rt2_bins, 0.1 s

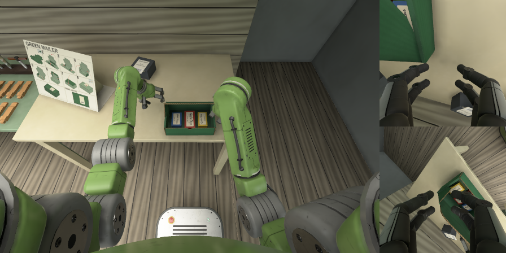R 506 -133 1045, 48 -10 -87, -64 63 -43, 34, tips 18 -25 147, 18 25 146, -18 25 147, -18 -25 146. L 676 181 910, 36 -21 -91, 0 97 -23, 54, tips 18 35 146, 18 -35 147, -18 -35 146, -18 35 147. Base. Head 0 59. Camera 101 0 1591, 51 0 -86, 0 -100 0

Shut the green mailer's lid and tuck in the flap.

0 130 149 132 121 130 147 187 128 128 128 128 128 128 128 128 128 128 128 128 134 113 124 122 131 128 144 128 128 128 128 128 128 128 128 128 128 128 128 128 128 128 128 128
